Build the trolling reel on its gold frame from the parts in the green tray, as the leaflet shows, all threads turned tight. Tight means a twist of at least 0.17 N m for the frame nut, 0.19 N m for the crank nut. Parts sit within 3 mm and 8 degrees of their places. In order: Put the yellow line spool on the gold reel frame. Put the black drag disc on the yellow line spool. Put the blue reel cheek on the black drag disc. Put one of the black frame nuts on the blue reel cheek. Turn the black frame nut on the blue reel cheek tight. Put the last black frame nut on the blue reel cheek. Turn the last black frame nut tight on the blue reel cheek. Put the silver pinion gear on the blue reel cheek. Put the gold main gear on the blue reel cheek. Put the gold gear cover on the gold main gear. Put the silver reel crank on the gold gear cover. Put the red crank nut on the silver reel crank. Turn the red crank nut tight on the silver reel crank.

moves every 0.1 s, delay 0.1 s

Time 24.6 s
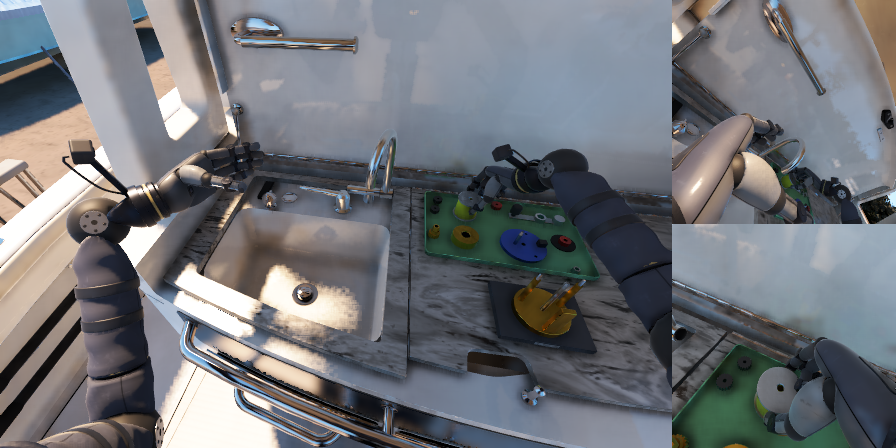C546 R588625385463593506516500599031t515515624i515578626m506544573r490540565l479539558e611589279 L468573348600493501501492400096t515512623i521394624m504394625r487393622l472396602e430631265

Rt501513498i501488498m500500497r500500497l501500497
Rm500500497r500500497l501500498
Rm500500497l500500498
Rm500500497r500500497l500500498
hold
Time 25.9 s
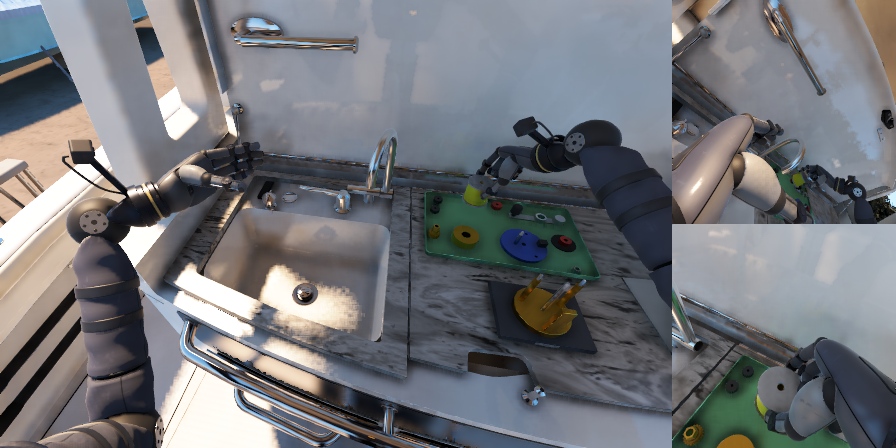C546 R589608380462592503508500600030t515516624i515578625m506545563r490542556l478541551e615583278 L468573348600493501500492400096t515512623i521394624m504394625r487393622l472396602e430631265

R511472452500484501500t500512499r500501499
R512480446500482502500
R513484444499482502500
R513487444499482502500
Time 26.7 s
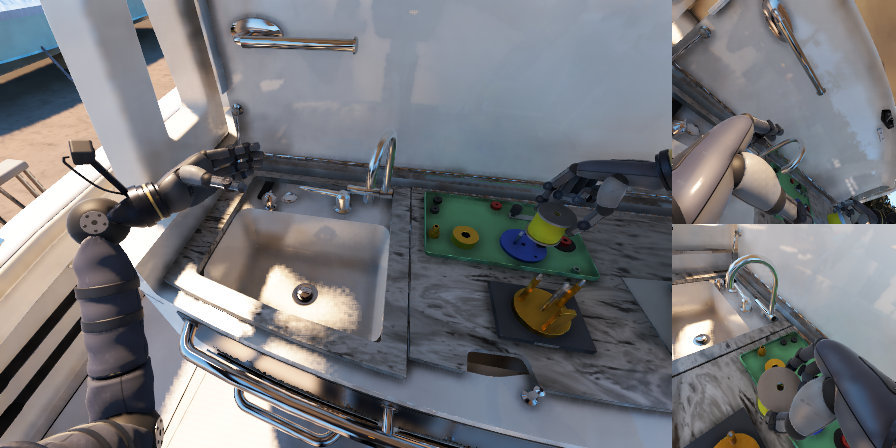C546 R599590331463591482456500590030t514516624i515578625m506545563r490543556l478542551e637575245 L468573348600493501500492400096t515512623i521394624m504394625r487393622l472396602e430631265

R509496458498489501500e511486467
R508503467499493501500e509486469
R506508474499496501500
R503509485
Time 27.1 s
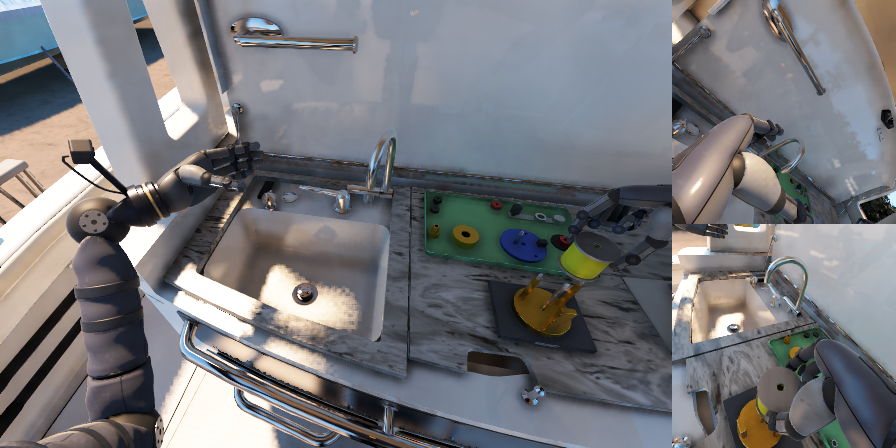C546 R603590315464591477446500584030t514516624i515578625m506545563r490543556l478542551e641569232 L468573348600493501500492400096t515512623i521394624m504394625r487393622l472396602e430631265

R501509494
R500506498
hold
R500499500
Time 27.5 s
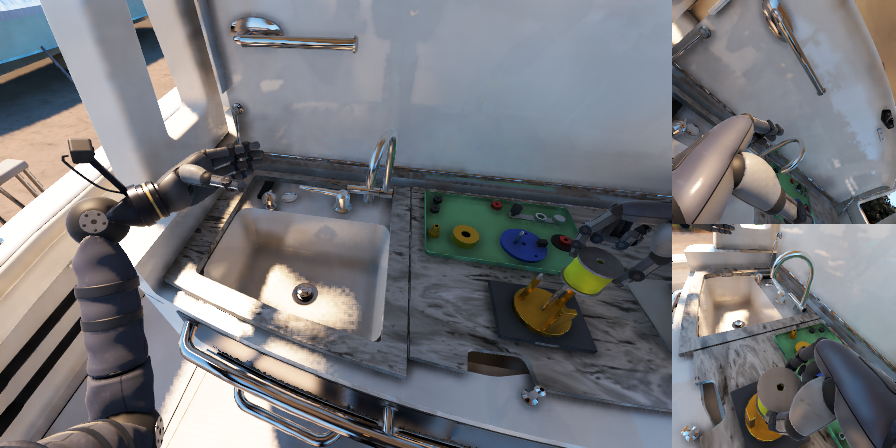C546 R603593314464590477446500584030t514516624i515578625m506545563r490543556l478542551e641568229 L468573348600493501501492400096t515512623i521394624m504394625r487393622l472396602e430631265

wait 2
R498502501500499500500
R495505503501498499500
R494506503
R495506503501499499500
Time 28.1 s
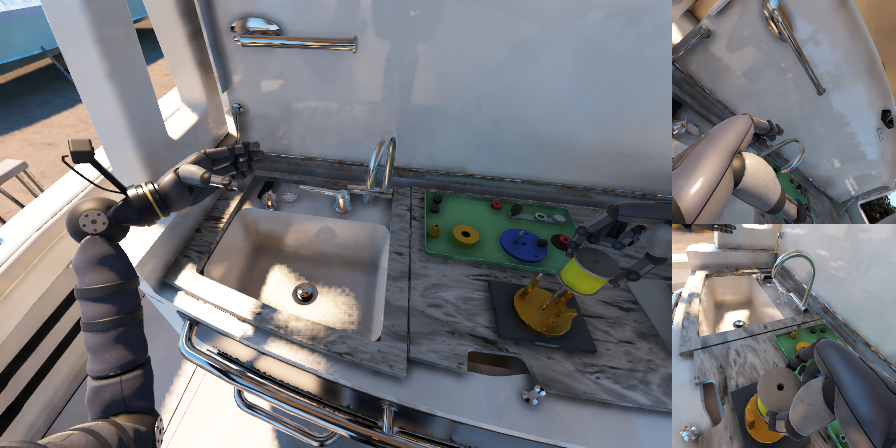C546 R602594314465591477445500583030t514516624i515578625m506545563r490543556l478542551e641569230 L468573348600493501501492400096t515512623i521394624m504394625r487393622l472396602e430631265

R497506502
R498505500
R499505499t502512498r500501500
R500504500
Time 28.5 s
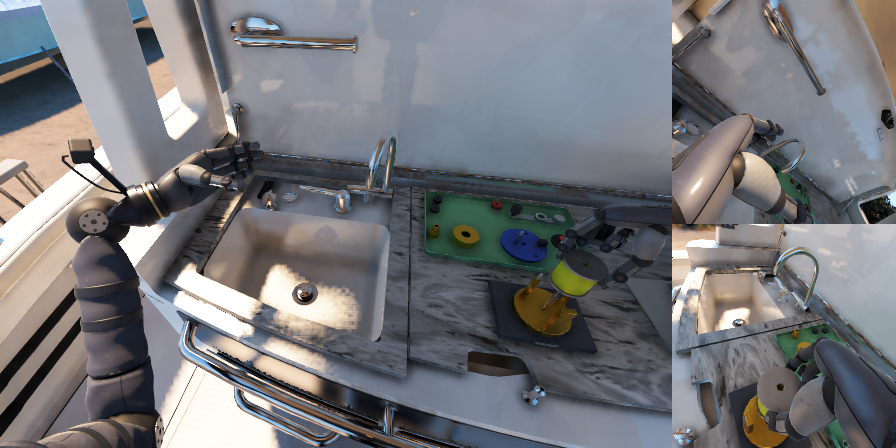C546 R601597315466591477444500583030t514516624i515578625m506545563r490543556l478542551e641570231 L468573348600493501501492400096t515512623i521394624m504394625r487393622l472396602e430631265

R500502500
hold
hold
hold
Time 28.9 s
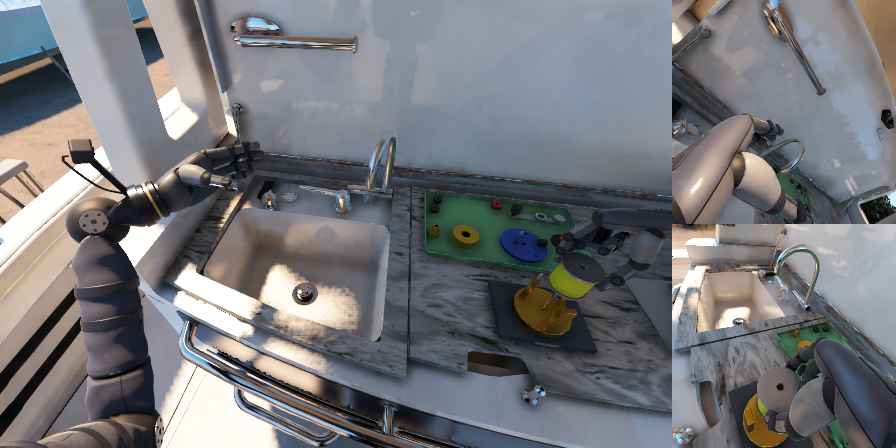C546 R601599315466591477444500583030t515516624i515578625m506545563r490543556l478542551e641571231 L468573348600493501501492400096t515512623i521394624m504394625r487393622l472396602e430631265

R500505500
R500512500
R500519500
R500524500
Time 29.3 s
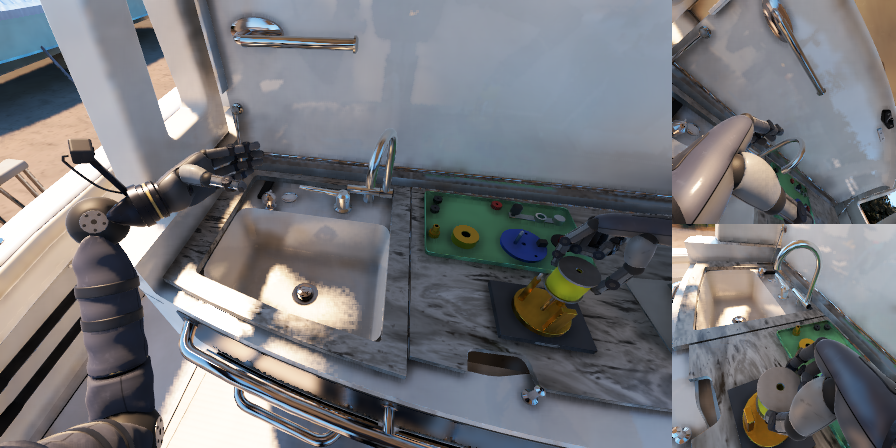C546 R601604315466591477444500583030t515516624i515578625m506545563r490543556l478542551e641572230 L468573348600493501501492400096t515512623i521394624m504394625r487393622l472396602e430631265

R500526500
R499525499
R499522499
R499518500
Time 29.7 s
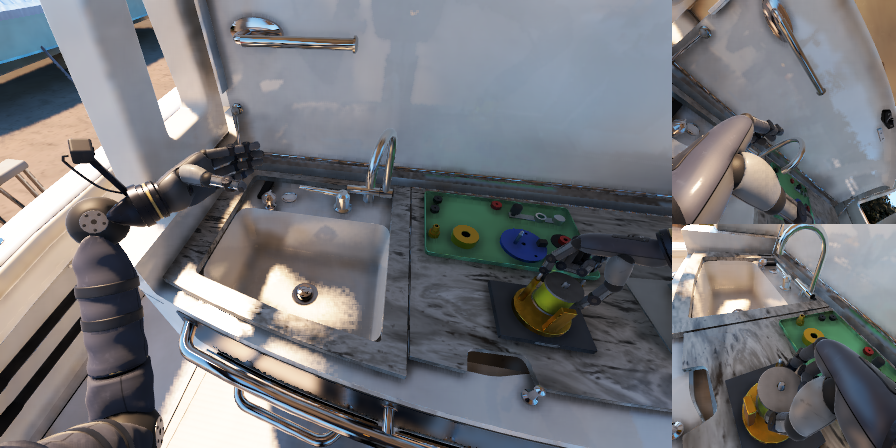C546 R601614315466591477444500583030t514516624i515578625m506545563r490543556l478542551e640574229 L468573348600493501501492400096t515512623i521394624m504394625r487393622l472396602e430631265

R499512500
R500507499
R500503499
R499500500
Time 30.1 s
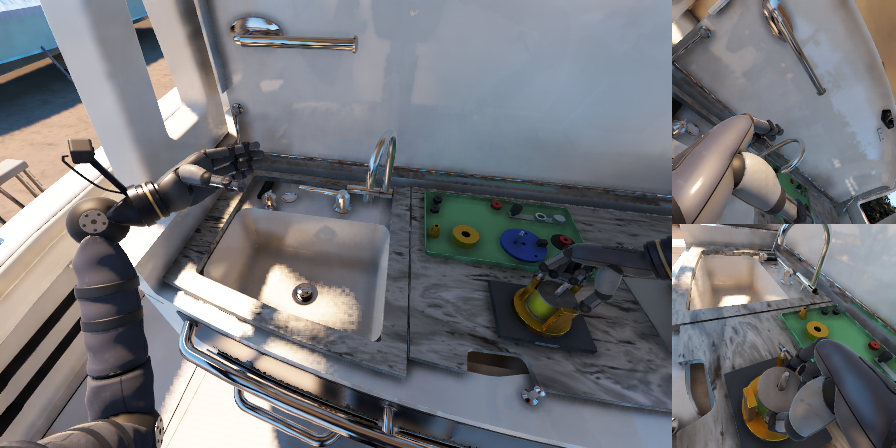C546 R601619315466591477444500583030t514516624i515578625m506545563r490543556l478542551e640575229 L468573348600493501501492400096t515512623i521394624m504394625r487393622l472396602e430631265

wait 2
R499500500t501509499i501491499
Rt500503500i500497500
Rt500499500i500501500
Rt500498500i500502500
Rt500497500i500503500
Rt500497500i500504500
Ri500503500
Rt501498500m500499505r500498504l500499504
R501499500t501499500m500499506r500499504l500499503
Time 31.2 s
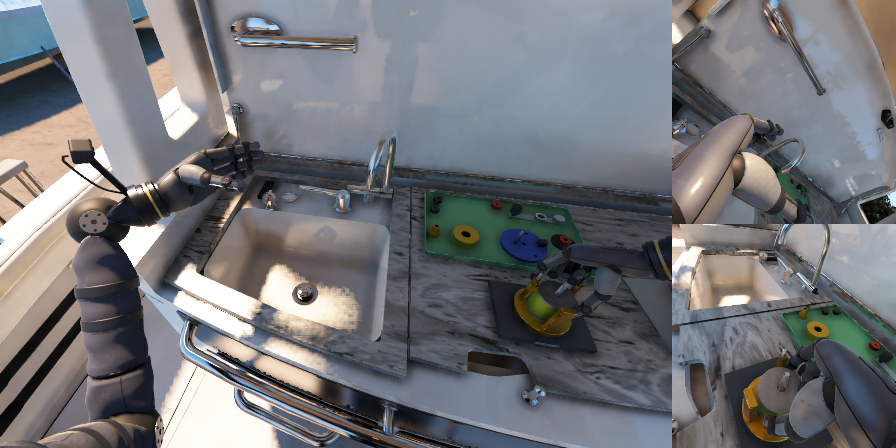C546 R600619315466591477444500583037t514511624i514583625m506545563r490543556l478541551e640576229 L468573348600493501501492400096t515512623i521394624m504394625r487393622l472396602e430631265

R500492500m500500506
R500483500m500500505r500500503l500500502
R500472500m500500504r500500503l501498503
R501462500500500499500t500505500i500496500m500499504r500498506l501499506
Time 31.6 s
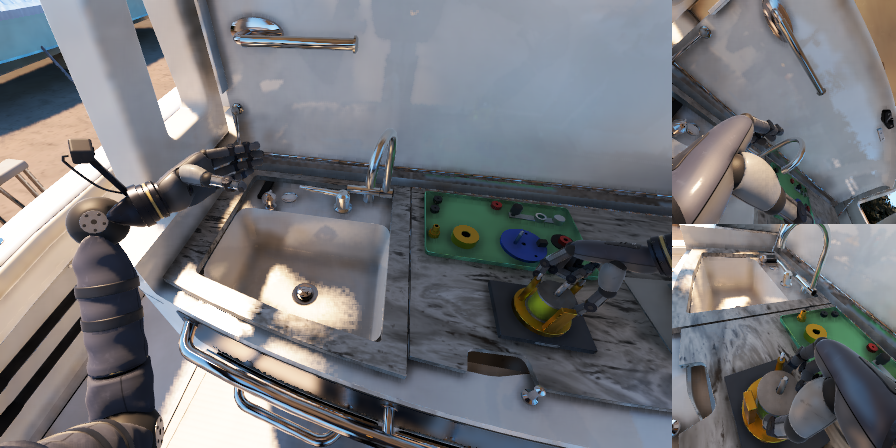C546 R601614315466591477444500583038t515511624i514583625m506544571r490542561l478540555e640574229 L468573348600493501501492400096t515512623i521394624m504394625r487393622l472396602e430631265

R504455504500502499500t500512500i500488500l501499504
R510455512501505498500t500512500i500488500
R521466526503512494500t501500500i501499500
R530482538505519491500t500504499i501495499m500501499r500500499l500500499
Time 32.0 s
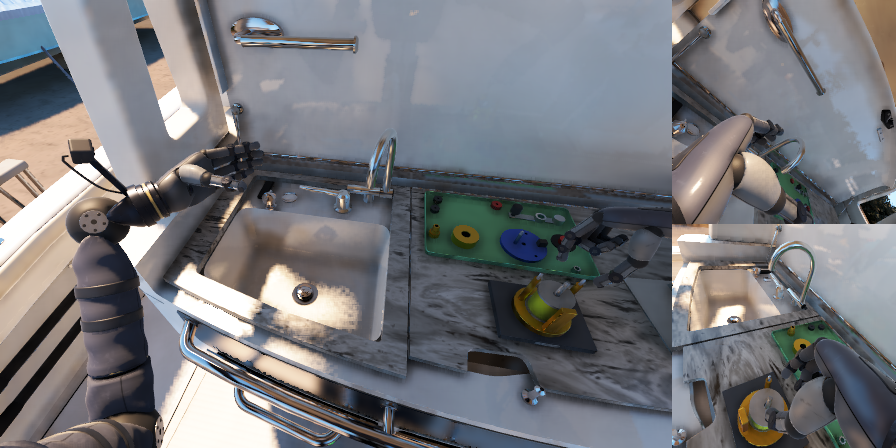C546 R603597318467592479447500585023t515520624i514573625m506543574r490540566l479539559e641572232 L468573349600493501501492400096t515512623i521394624m504394625r487393622l472396602e430631265

R534502544505523489500t500501500i500496500m500501500r500500501l500500501
R536519545504525488500t500503500
R535528544503525487500t500503500m500500501r500500501l500500501
R533532543502524487500t500503500i500496499r500500499l500500499
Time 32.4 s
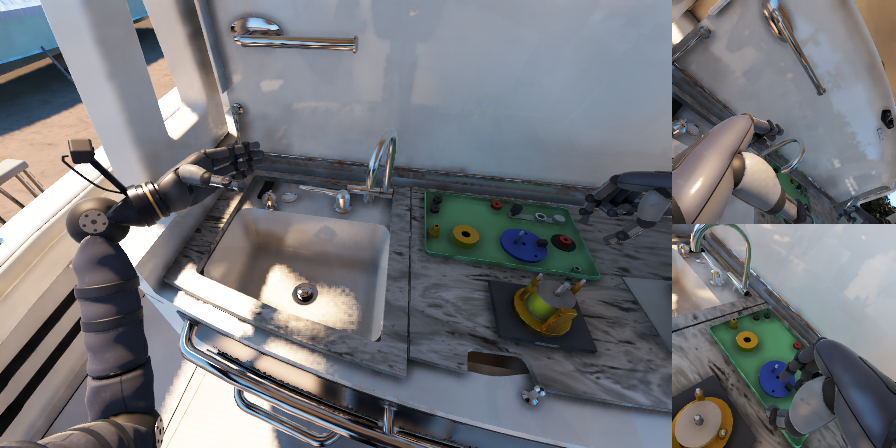C546 R618596336477597494478501597020t515522624i515570625m506544574r490540566l478539560e639574241 L468573348600493501501492400096t515512623i521394624m504394625r487393622l472396602e430631265

R530534540501523487500t500502500i500499500r500500499
R527535536500520488500t500501500i500497499
R521534528500515491500i500501500l501500500
R514532519500509494500i500501500e491507514
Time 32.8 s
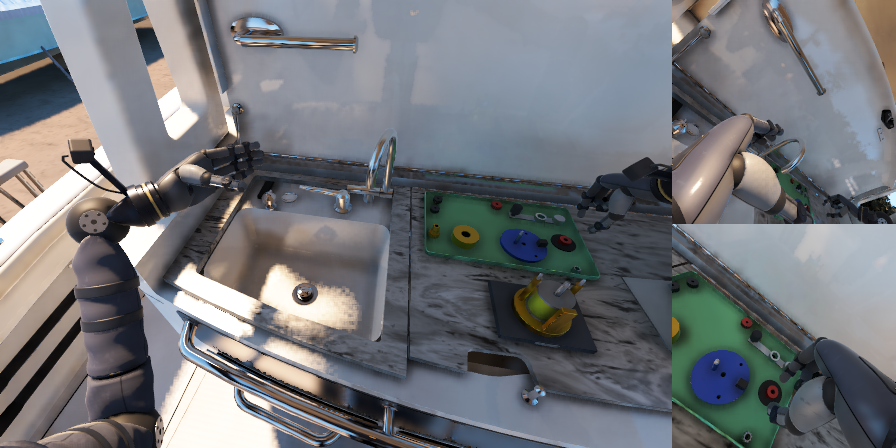C546 R633612356495600499514501599016t515524624i515567625m506543574r490540566l478539559e632580255 L468573348600493501501492400096t515512623i521394624m504394625r487393622l472396602e430631265

R508526510501505496500
R504518504
R500510500
hold
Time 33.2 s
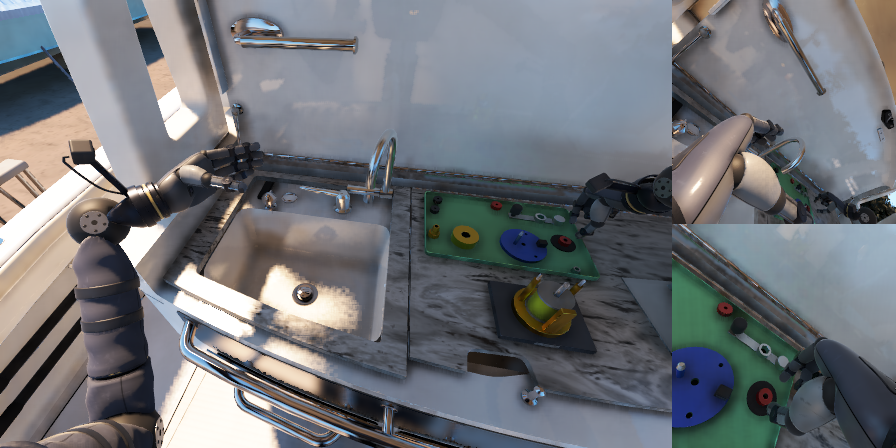C546 R637622360499600500521500598017t515525624i515569625m506544574r490540566l479539559e631582256 L468573348600493501501492400096t515512623i521394624m504394625r487393622l472396602e430631265

R500501500
hold
R500501500
R500506500
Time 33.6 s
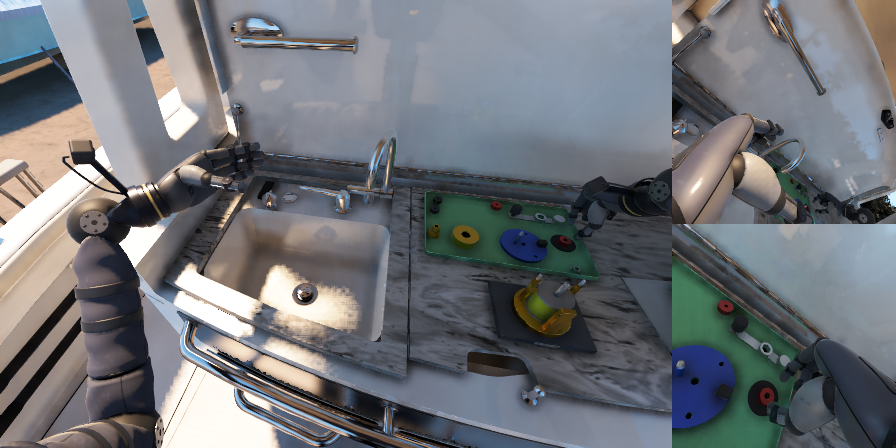C546 R637622360500600500521500598017t515525624i515569625m506544574r490540566l479539559e631582256 L468573348600493501501492400096t515512623i521394624m504394625r487393622l472396602e430631265

R500512500
R500517500
R500518500499501500500
R500516500
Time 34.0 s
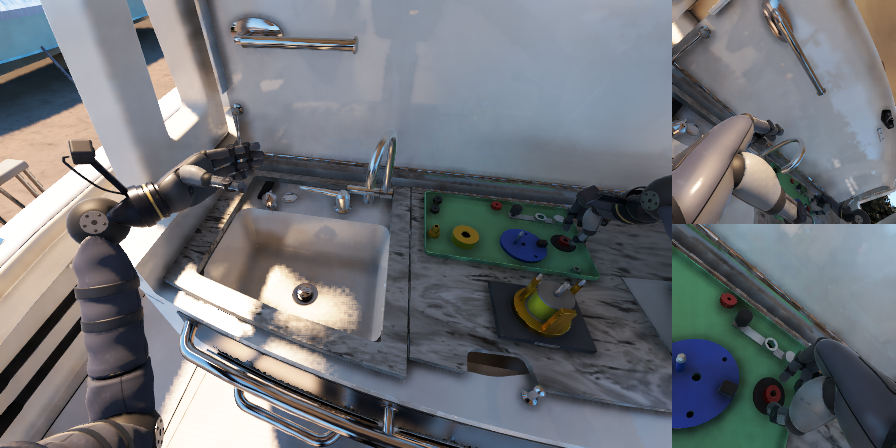C546 R637629360500600499521501598017t515525624i515569625m506544574r490540566l479539559e630585256 L468573348600493501501492400096t515512623i521394624m504394625r487393622l472396602e430631265

R500511500
R500506500
hold
hold
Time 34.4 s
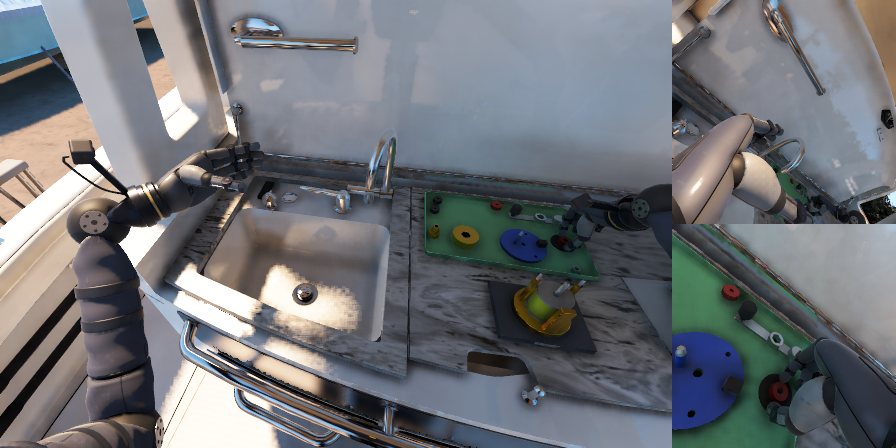C546 R637632360500600500522500598017t515525624i515568625m506544574r490540566l479539559e629586257 L468573349600493501501492400096t515512623i521394624m504394625r487393622l472396602e430631265

Rt500503500i500497500
Rt500504500
Ri500497500
Rt500503500i500496500
Rt500503500
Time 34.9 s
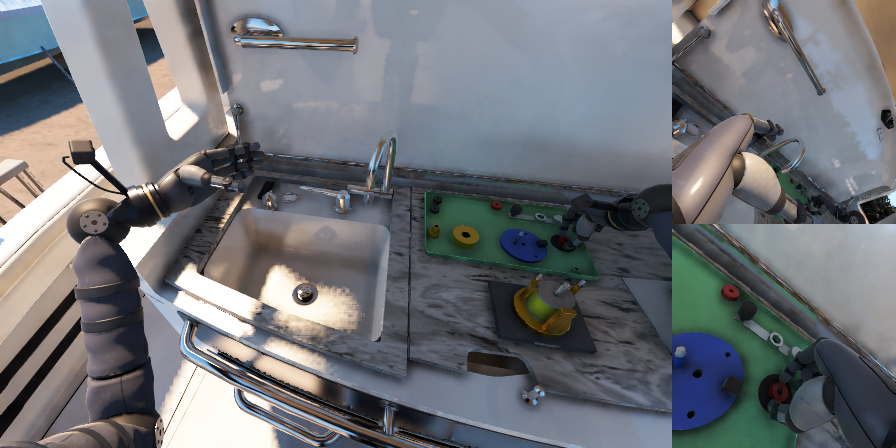C546 R637632360500600500522500598012t515528624i515567625m506544574r490540566l479539559e629586257 L468573349600493501501492400096t515512623i521394624m504394625r487393622l472396602e430631265

Rt499501500i500495500
Rt499498500i500495500
Rt500498500i501494500
Rt501506499i501496499
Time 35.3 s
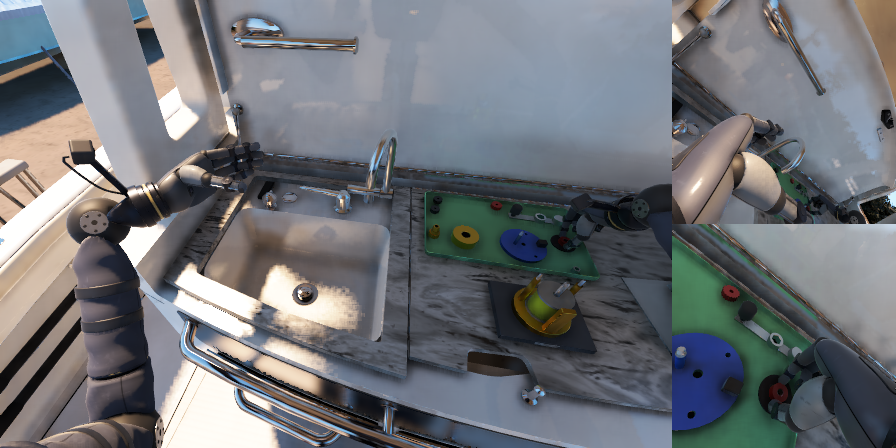C546 R637632360500600500522500598012t515527624i515563626m506544574r490540566l479539559e629586257 L468573349600493501501492400096t515512623i521394624m504394625r487393622l472396602e430631265

Rt501513497i501493497m500500497r500501498l500501498
Rt502518495i502489495r500500497l500500497
Rm500500497r500500497
Rt502515496i502488497m500500497r500500497l501500498
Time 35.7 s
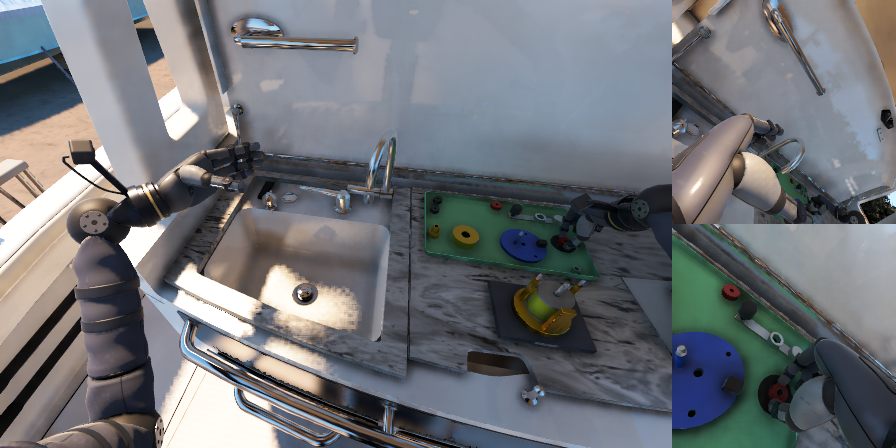C546 R637632360500600500522500598009t515529624i516563625m506544572r490540563l479539557e629586257 L468573349600493501501492400096t515512623i521394624m504394625r487393622l472396602e430631265

Rm500500497r500500497l501501498
Rm500500497r500500497l501501498
R500501500
R500496500i501488496m500500497r500501497l500500498
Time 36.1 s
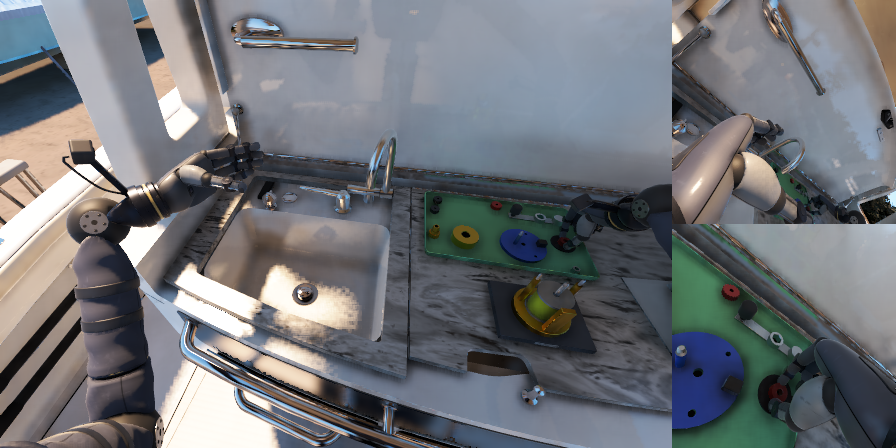C546 R637632360500600500522500598009t515529624i516562625m506544568r490540560l479540554e629586257 L468573349600493501501492400096t515512623i521394624m504394625r487393622l472396602e430631265

R500488500
R499476499m500500497l500500498
R496466496500499500500
R490459489500497500500m500501498r499501498l500501499
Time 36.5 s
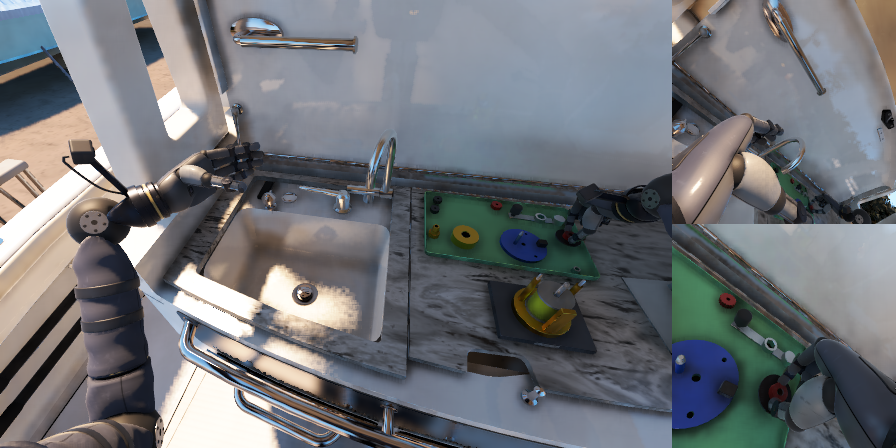C546 R636624359500600499521501598009t516530624i515563625m507544565r490541558l479540552e630584256 L468573348600493501501492400096t515512623i521394624m504394625r487393622l472396602e430631265

R485456480500496500500
R477462470500495500500
R471470462500494500500m500500499r500502499l500501499
R467477458499493501500
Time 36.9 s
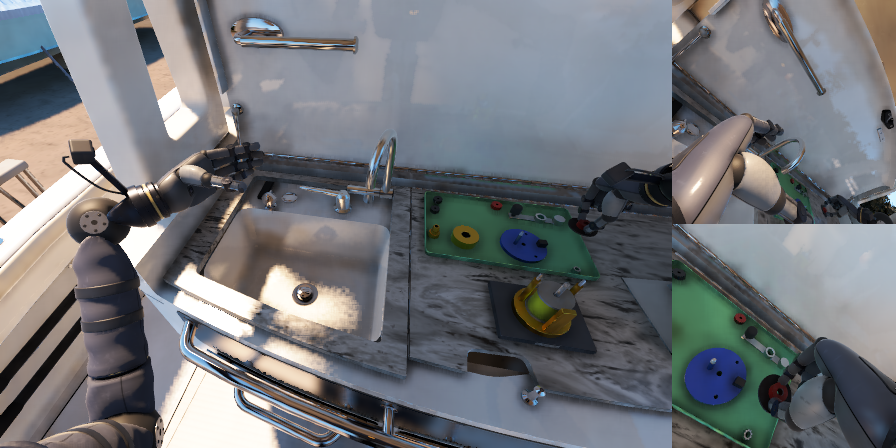C546 R627606347501600500514499599009t516530624i515563625m507545563r490542556l478541551e636577246 L468573348600493501500492400096t515512623i521394624m504394625r487393622l472396602e430631265

R465482456499494501500
R465485456499494501500
R466487457499494501500
R469490462499495501500
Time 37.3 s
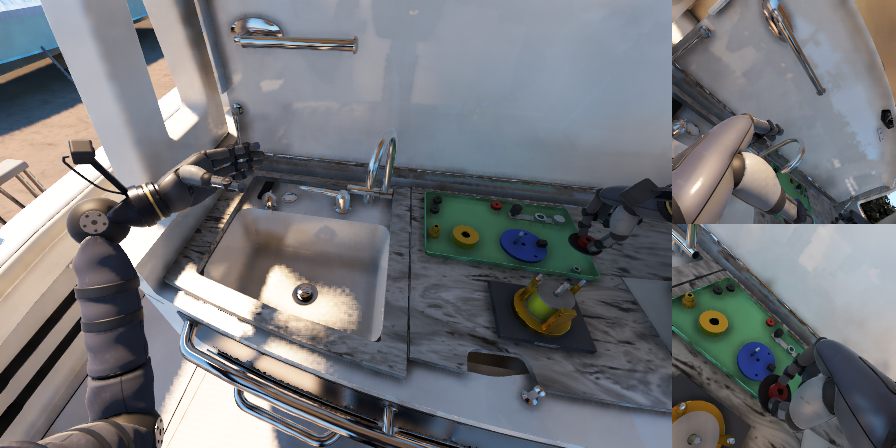C546 R613599330500600500506500600009t516530624i515563625m507545563r490543556l478542551e640570235 L468573348600493501500492400096t515512623i521394624m504394625r487393622l472396602e430631265

R473495467499496501500
R478502473499497501500
R484507479
R490510488500499501500
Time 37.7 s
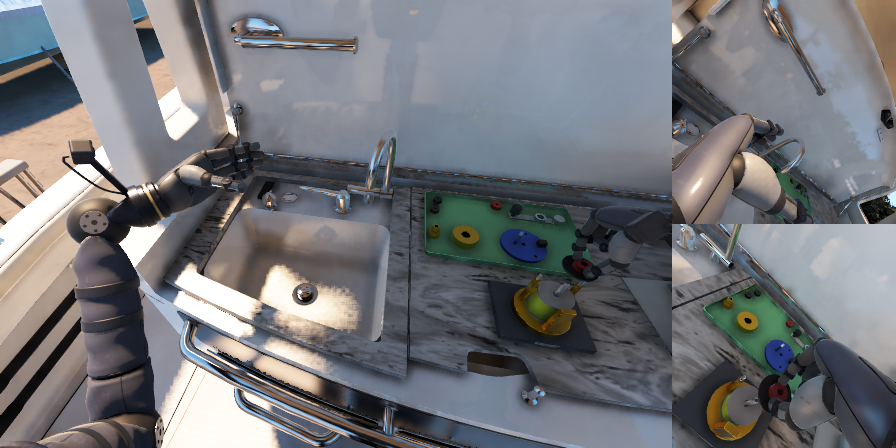C546 R602599316500600500501500600009t516530624i515563625m507545563r490543556l478542551e642560223 L468573349600493501500492400096t515512623i521394624m504394625r487393622l472396602e430631265

R496509495
R499505499
hold
hold
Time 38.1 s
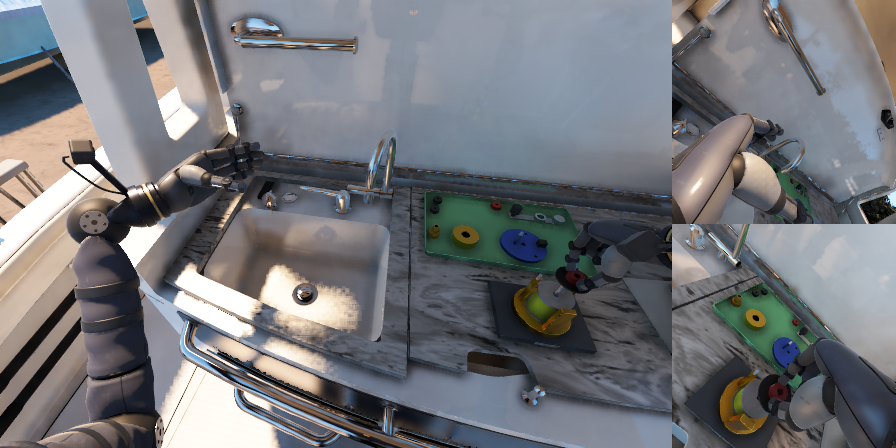C546 R600601315500600500500500600009t516530624i515563625m507545563r490543556l478542551e642559221 L468573348600493501501492400096t515512623i521394624m504394625r487393622l472396602e430631265

R500500500
R500501500
R500504501
R499506501
R499507501t500514496i502487496
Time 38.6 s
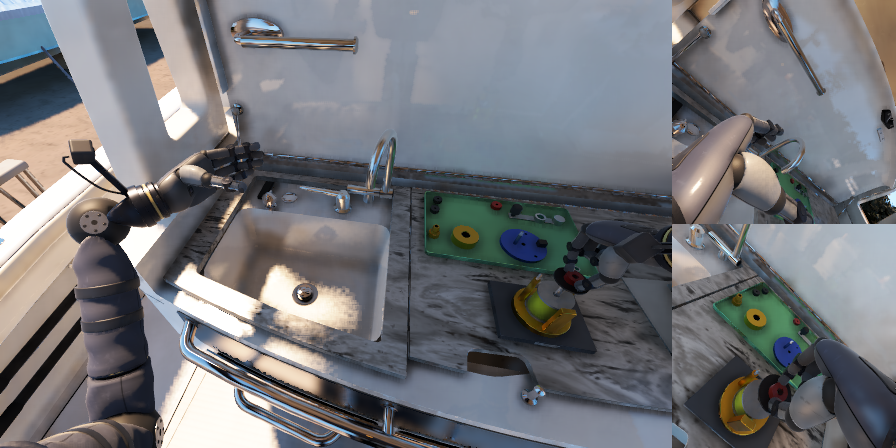C546 R600602315499600500500500600009t516530624i515563625m507545563r490543556l478542551e642559222 L468573348600493501501492400096t515512623i521394624m504394625r487393622l472396602e430631265

R499506500
R500505500
R500505500
R500503500500501499500
